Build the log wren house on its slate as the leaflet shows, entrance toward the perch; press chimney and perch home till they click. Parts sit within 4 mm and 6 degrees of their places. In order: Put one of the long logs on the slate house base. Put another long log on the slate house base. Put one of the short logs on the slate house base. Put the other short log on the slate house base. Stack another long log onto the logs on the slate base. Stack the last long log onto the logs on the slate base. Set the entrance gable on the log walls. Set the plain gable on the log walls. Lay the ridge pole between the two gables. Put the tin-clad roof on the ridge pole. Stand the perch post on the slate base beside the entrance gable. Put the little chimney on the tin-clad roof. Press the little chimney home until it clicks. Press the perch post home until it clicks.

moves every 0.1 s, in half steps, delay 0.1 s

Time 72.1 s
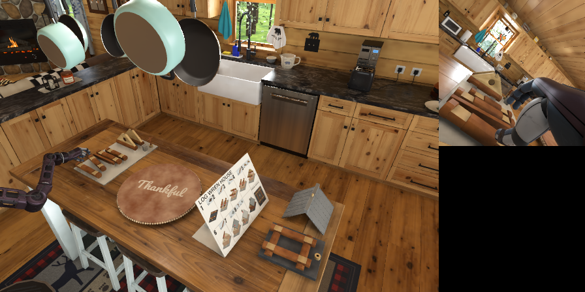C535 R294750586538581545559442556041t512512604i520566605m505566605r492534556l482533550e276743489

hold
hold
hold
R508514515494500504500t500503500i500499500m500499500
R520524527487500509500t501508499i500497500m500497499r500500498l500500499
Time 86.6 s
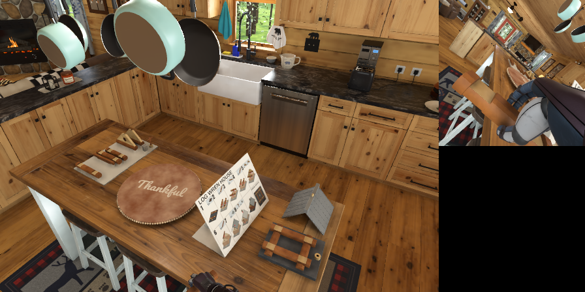C535 R475748381475593528439463570031t513518604i520561605m505561605r492534548l482534543e558731321

R505502504
R505502504500500500500 B498498501
B494494503
B489490505
B484485507
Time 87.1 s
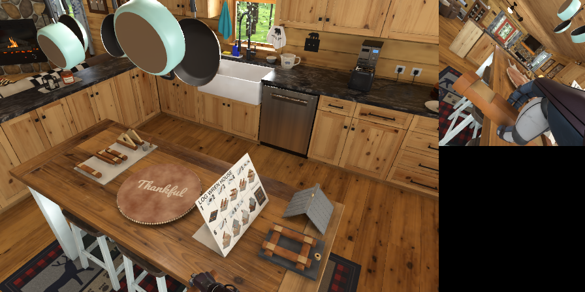C535 R476748382475593529439462569031t513518604i520561605m505561605r492534548l482534543e560731322

R503506508 B478480509
B474476512
B470472514
B466468516
B463465517
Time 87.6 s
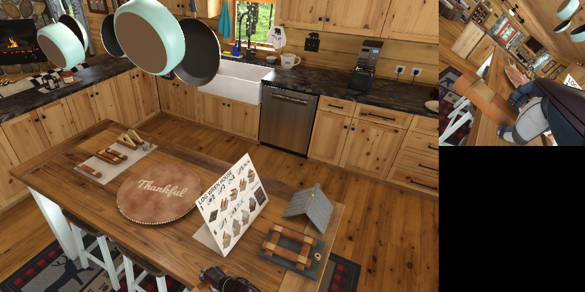C535 R487748388474593527436462567031t513518604i520561605m505561605r492534548l482534543e573731332

B459460519
B456457519
B453455521
B452454521
B449451522
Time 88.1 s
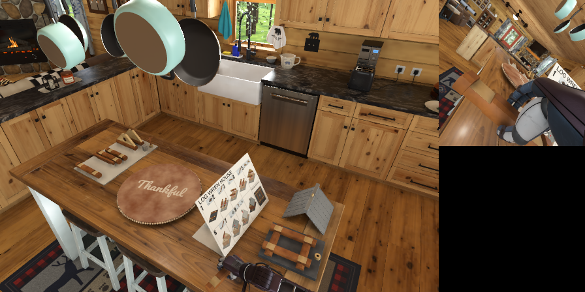C535 R504748399472593525431462562031t513518604i520561605m505561605r492534548l482534543e593731351

B447450523
B447449523
B447449523
B447448523
B448449523
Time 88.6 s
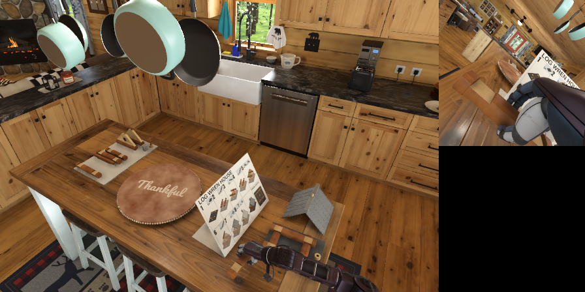C535 R526748416470593522426462556031t513518604i520561605m505561605r492534548l482534543e616730375

B450451523
B452454522
B454456521
B456459519
R510508516 B459461518
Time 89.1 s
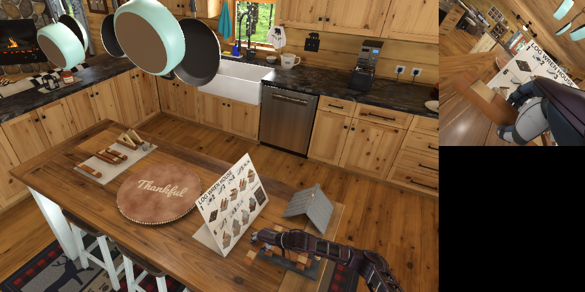C535 R539748428469593521421462549031t513518604i520561605m505561605r492534548l482534543e635731397

B461463517
R496506505 B466468515
B471472513
B475476511
B479481509
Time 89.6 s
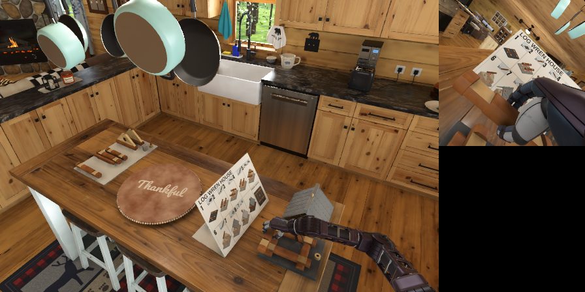C535 R551748441467593518419462545031t513518604i520561605m505561605r492534548l482534543e647731414

B484485507
B489490505
B494495502
hold
hold
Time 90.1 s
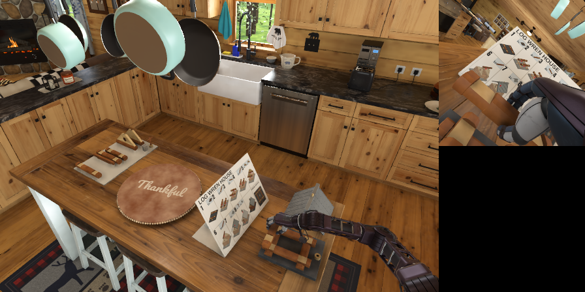C535 R555748446467593518418462543031t513518604i520561605m505561605r492534548l482534543e651731418

hold
hold
hold
R504524511502500501500
R513544515
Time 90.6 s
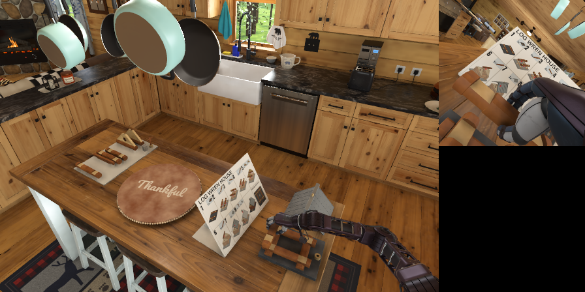C535 R555748446467593518418462543031t513518604i520561605m505561605r492534548l482534543e652731418

R517556519502500501500t502511498m500493498r500501499l500501499
R517554521502500501500
R510538516
hold
hold
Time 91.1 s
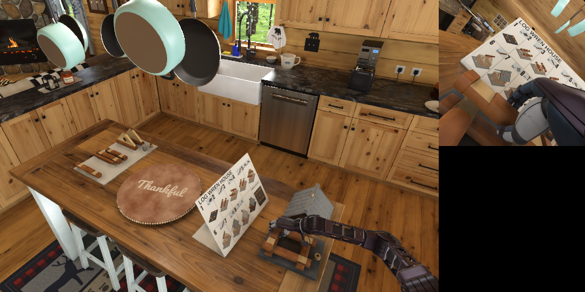C535 R560758449466592520418461543031t514517604i520561605m505561605r492535547l482535543e655735415

hold
hold
R495510502501498498500
R495518502503496499500
R495524502503496499500t499512498r499501500
R496524503
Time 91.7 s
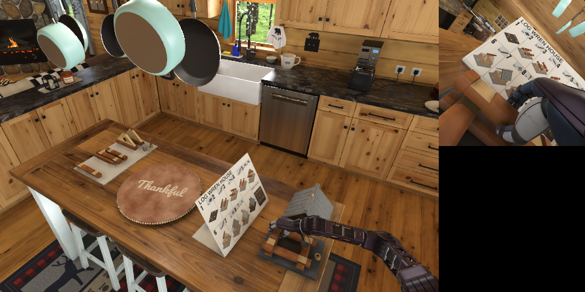C535 R559760449466592520418461541031t514517604i520561605m505561605r492535547l482535543e655736415

R496522503
R495518502
R495512502
hold
hold
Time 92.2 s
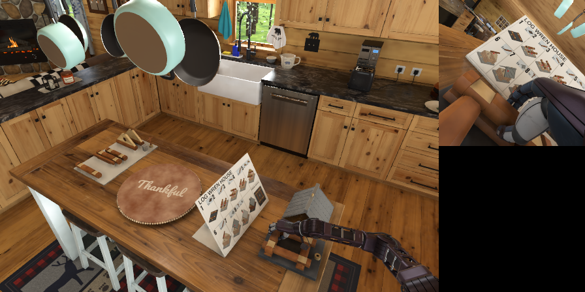C535 R559763449466592521417461540030t513517604i520561605m505561605r491536547l481535542e655737414

hold
Rt500506499i500497500m500497499
Rt499500500i500499500m500499500
Rt500498500i500502500m500502500
Rt500496500i500504500m500504500
Rt500496500i500505500m500505500
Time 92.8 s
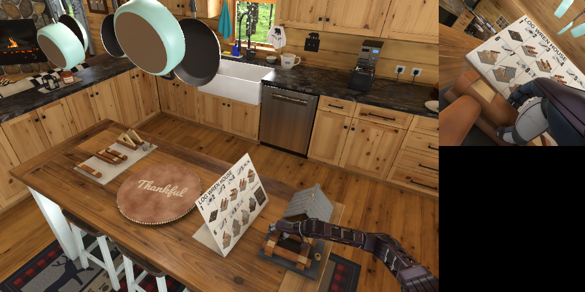C535 R559763449466592521417461540035t513515605i520563605m505563605r491536547l481535542e655737414

Ri500503500
R496506503r500499504l500499503
Rr500499503
R496498503r500498506l501498505
R496486503r500500503l500499502
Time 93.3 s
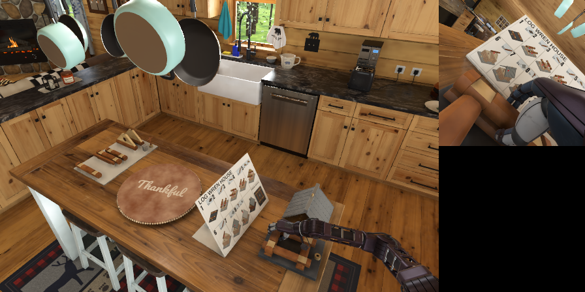C535 R560763449466592521417461540041t513512605i520566605m505566606r491535551l481534546e655737414

R495462502r500500503l501498503
R495432502t500501500l501499502
R496410503r500500502
R496398503l500500501
R495406502
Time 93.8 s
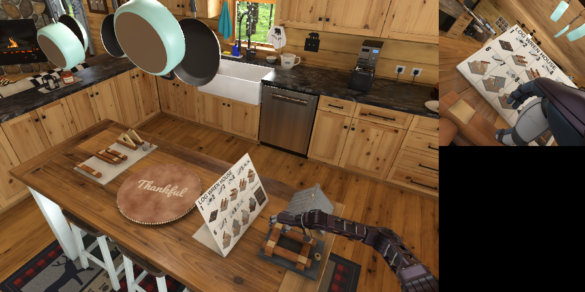C535 R560745449466592521417461540041t513512605i520566605m505566606r491534554l482532549e655730418

R495428502r500499501l500500501e506472512
R495456502
hold
hold
hold
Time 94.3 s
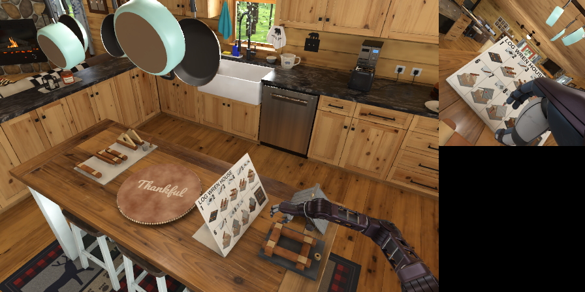C535 R559733449466592521417461540041t513513605i520566605m505566606r491534555l482532550e653724421

hold
R494506504
R489510504498500499500
R485518504496498498500e500520491
R476526504e492530489
R468534503497496496500e484534488
R460538501497494496500e476532489
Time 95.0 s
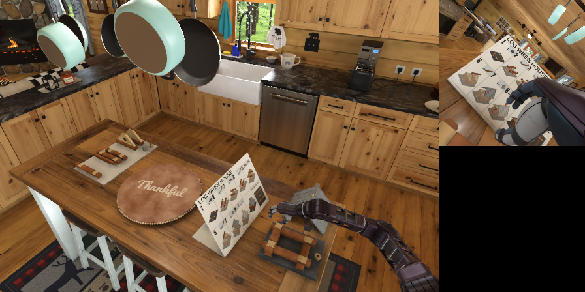C535 R557737449467593519417462540041t513513605i520566605m505566606r491534555l482532550e649727420

R452540499498492495500e466534488
R444542496498492495500e459534487
R436542490501490494500e453532487
R428538484502488492500e447526486
R423530481503486493500e442520486
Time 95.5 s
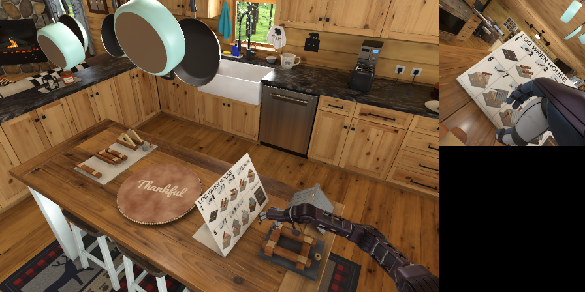C535 R545746448471594516412467534041t513513605i520566605m505566606r491534555l482532550e635733418

R418524481506484492500e438512486
R418516481511482492500e440504487
R421506480512482493500e441496490
R424498482514484493500
R429490486517486492500
